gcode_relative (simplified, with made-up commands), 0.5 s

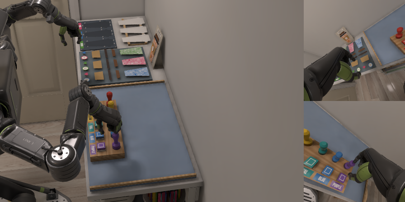R 434 -126 926, -5 2 -100, 100 0 -5, 24, tips 15 18 124, 15 71 124, 7 43 74, -10 40 66, -21 39 59. L 316 383 1029, 0 -1 -100, -99 -13 0, 27, tips 15 -18 124, 15 -76 126, 6 -44 74, -10 -40 66, -22 -39 59. Base. Camera 368 -1354 2046, 14 77 -62, 98 -17 1

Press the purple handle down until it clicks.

T1 G91 G1 X2.6 Y-0.3 Z30.3 A0.0 B0.0 C0.0 S29.0
T1 M100 (index) 0.2 2.9 0.9
T2 G91 G1 X1.2 Y-0.3 Z-0.4 A0.0 B0.0 C0.0 S26.4
